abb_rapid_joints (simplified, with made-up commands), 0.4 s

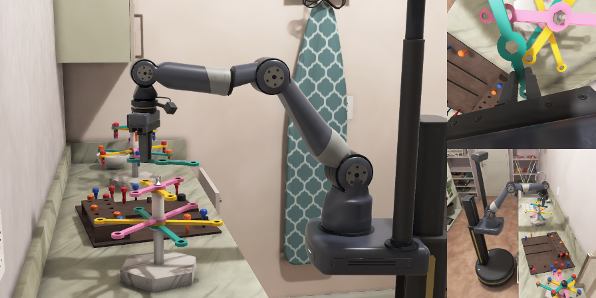R joints -12 46 37 0 97 25, 627 123 298, 0 0 -100, 23 97 0, 15. Torso joints 594. Base. Camera 415 1727 633, 0 -98 -19, -100 0 0
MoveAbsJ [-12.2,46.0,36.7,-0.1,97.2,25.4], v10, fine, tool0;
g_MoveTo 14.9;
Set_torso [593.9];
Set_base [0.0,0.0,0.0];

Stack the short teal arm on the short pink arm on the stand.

MoveAbsJ [-19.9,52.4,24.5,0.2,102.7,24.4], v300, fine, tool0;
g_MoveTo 0.0;
Set_base [0.0,-0.1,0.0];
